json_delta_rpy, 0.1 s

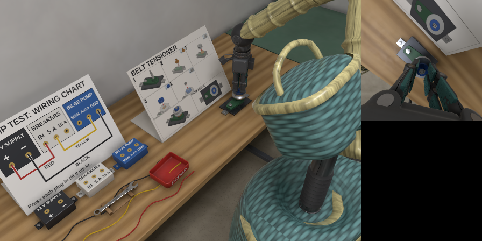R 666 -448 940, 0 0 -100, 56 -83 0, 23. Base. Camera -140 439 1874, 59 -43 -69, -63 -78 -6

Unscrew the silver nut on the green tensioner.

{"arm": {"position": {"x": 0.1, "y": -0.6, "z": 0.3}, "rotation": {"roll": -0.1, "pitch": 0.1, "yaw": -12.9}}}
